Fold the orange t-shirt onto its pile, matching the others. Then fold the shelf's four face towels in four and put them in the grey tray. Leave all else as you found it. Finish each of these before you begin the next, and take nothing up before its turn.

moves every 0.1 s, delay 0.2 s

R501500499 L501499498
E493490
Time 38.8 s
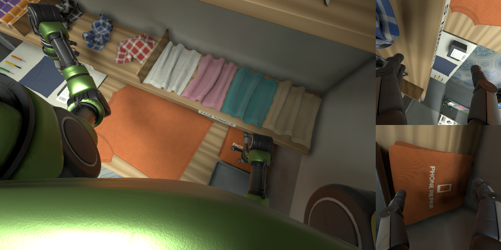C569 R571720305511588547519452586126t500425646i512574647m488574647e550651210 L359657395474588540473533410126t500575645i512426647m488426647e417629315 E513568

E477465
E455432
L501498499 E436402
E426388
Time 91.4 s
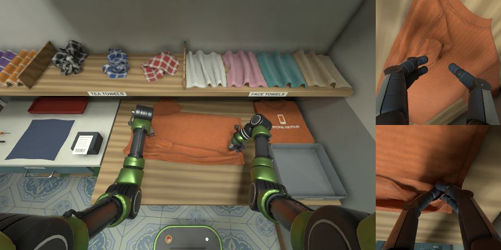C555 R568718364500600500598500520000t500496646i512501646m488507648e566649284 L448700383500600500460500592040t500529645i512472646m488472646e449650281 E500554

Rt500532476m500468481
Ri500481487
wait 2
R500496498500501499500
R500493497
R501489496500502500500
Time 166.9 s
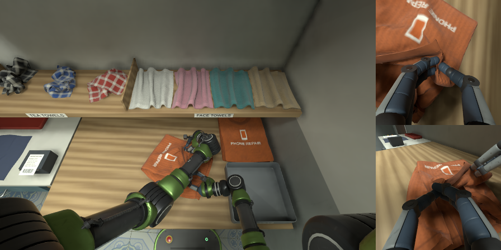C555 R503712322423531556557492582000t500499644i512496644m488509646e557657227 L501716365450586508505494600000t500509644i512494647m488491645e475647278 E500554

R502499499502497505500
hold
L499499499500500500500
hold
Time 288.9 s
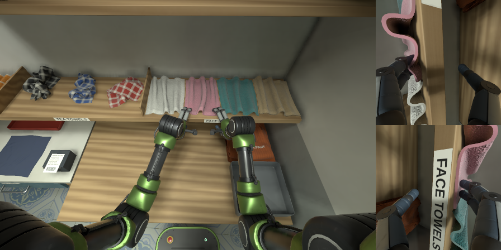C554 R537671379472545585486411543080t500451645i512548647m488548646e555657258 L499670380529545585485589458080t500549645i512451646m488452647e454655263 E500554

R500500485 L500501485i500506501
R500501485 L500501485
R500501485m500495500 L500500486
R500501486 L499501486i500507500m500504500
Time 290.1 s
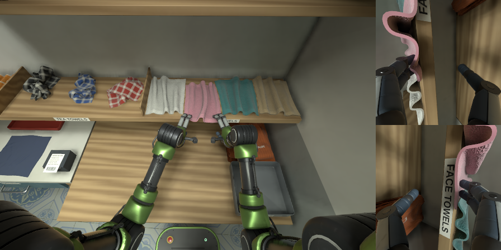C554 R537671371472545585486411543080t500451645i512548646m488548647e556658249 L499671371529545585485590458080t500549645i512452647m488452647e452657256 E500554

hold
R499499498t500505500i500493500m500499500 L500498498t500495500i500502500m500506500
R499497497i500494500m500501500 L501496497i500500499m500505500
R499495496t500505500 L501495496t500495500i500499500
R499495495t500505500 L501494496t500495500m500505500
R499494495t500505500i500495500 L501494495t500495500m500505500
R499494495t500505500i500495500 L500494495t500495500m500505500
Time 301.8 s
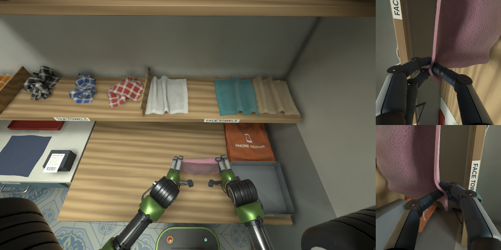C554 R537685330484540590493408540000t500504642i512510649m488520643e567648203 L491684330517541590493591460000t500496642i512480643m488490649e426653222 E500554

hold
hold
hold
hold
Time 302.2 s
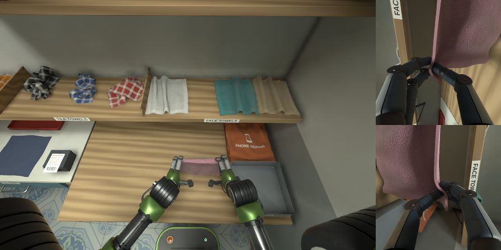C554 R537685330484540590493408540000t500504642i512510649m488520643e567648203 L491684330517541590493591460000t500496642i512480643m488490649e426653222 E500554

hold
hold
hold
hold
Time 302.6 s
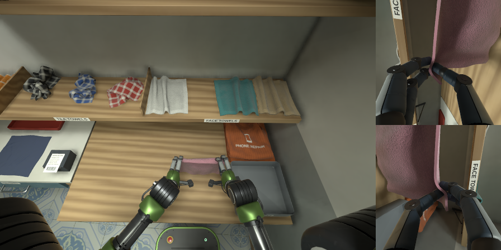C554 R537685330484540590493408540000t500504642i512510649m488520643e567648203 L491684330517541590493591460000t500496642i512480643m488490649e426653222 E500554

hold
hold
hold
hold
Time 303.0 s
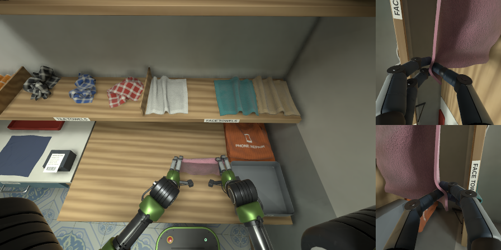C554 R537685330484540590493408540000t500504642i512510649m488520643e567648203 L491684330517541590493591460000t500496642i512480643m488490649e426653222 E500554

hold
hold
hold
hold
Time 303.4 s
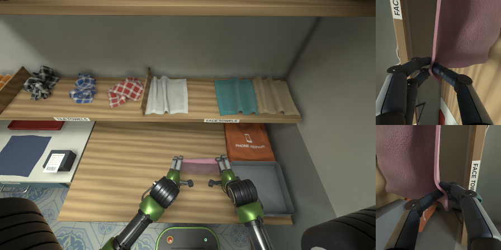C554 R537685330484540590493408540000t500504642i512510649m488520643e567648203 L491684330517541590493591460000t500496642i512480643m488490649e426653222 E500554

hold
hold
hold
hold
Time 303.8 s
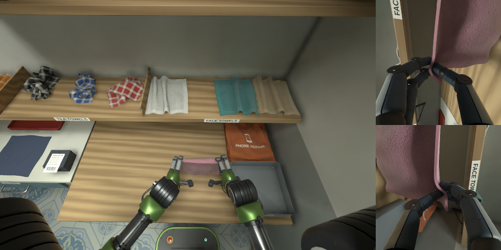C554 R537685330484540590493408540000t500504642i512510649m488520643e567648203 L491684330517541590493591460000t500496642i512480643m488490649e426653222 E500554

hold
R499502500 L499501500499500500500
R499504500499500500500 L498504500
R497508500498500499500 L496508501498500501500
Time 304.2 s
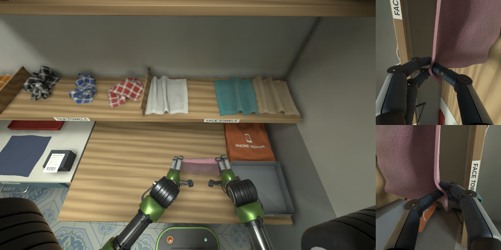C554 R537685330484540590493408540000t500504642i512510649m488520643e567648203 L491684330517541590493591460000t500496642i512480643m488490649e426653222 E500554

R496511501 L495511501
R495515502497500499500 L494515503498500501500
R495517504497500499500 L494517504497500501500
R496518505497500499500 L495519505
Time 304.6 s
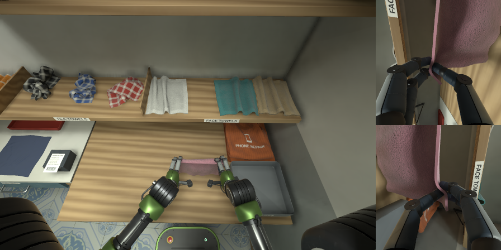C554 R536688330484542589493409542000t500504642i512510649m488520643e568648205 L489688330517543589492590458000t500496642i512480643m488490649e427653221 E500554

R497518506497500499500 L496518506497499500500
R499518507497500500500i500463480 L498518508497499500500
R500517509 L499517509
R501517511498500500500 L499517511498500501500
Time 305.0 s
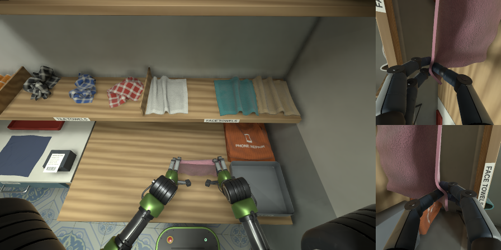C554 R535694332485545588492411545000t500504642i512510649m488520643e567650208 L488694332516546588492589455000t500496642i512480643m488490649e429654222 E500554

R500516513 L499516513
R500516515498500499500 L499516515498500500500
R500515516 L499516516498500500500
R501515517498501500500 L500515517498500500500
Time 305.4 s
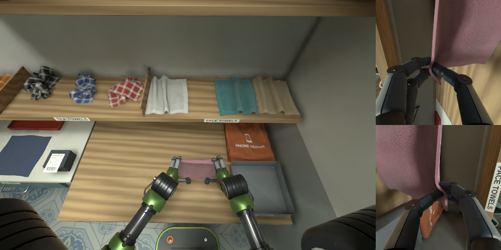C554 R535699336485547587492412546000t500504642i512510649m488520643e565652212 L488699336516547587491588453000t500496642i512480643m488490649e433655224 E500554

R501515517498501500500 L500514517
R500514518 L500514517499500500500
R500514517498500500500 L499514517498500500500
R500514517 L499514517
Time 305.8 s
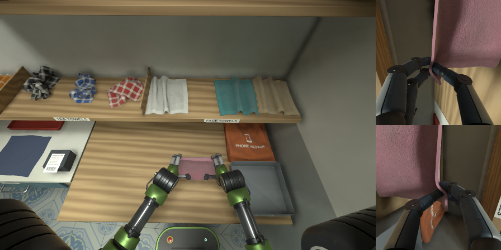C554 R535704341485549586492413548000t500504642i512510649m488520643e562654218 L488704342516549586491587452000t500496642i512480643m488490649e436656228 E500554

R501514516498500499500 L500514516498500501500
R501514516498500499500 L500514516498500501500
R501513516498500499500 L500514515498500501500
R500513516497500500500 L500513516498500500500i500507498
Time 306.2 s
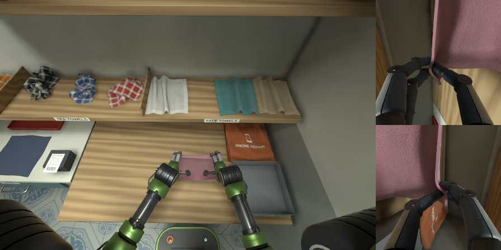C554 R535709347485551585491414550000t500504642i512510649m488520643e560656225 L488709347516551585490586450000t500496642i512480643m488490649e440657233 E500554

R500513516 L499513516498500500500
R500514516497500500500 L499513516498500500500
R500513516 L499513516497500501500
R501513516498500499500 L500513516
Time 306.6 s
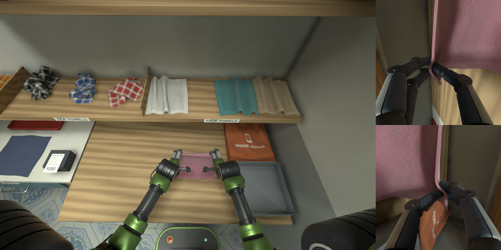C554 R535714352485553584491415552000t500504642i512510649m488520643e559657231 L488714353516553583490585448000t500496642i512481643m488490649e443658238 E500554

R501512516498500499500 L499513516498500500500
R501512517498500499500 L500512516498500500500
R500512517498500500500 L500512517498500500500
R500512517498500500500 L500512517498500501500
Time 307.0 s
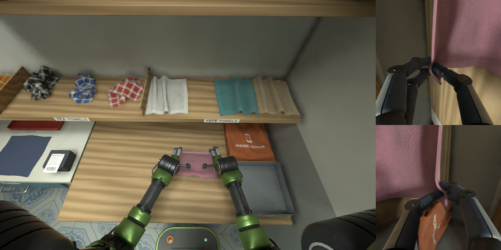C554 R535718358486555582490416554000t500504642i512510649m488520643e557658238 L488718358516555582490583446000t500496642i512481643m488491649e446658244 E500554

R500512516497500500500 L499512517498499501500
R500511515 L499510515498499500500
R500509513498500499500 L499508513498500500500
R501507510 L499507510
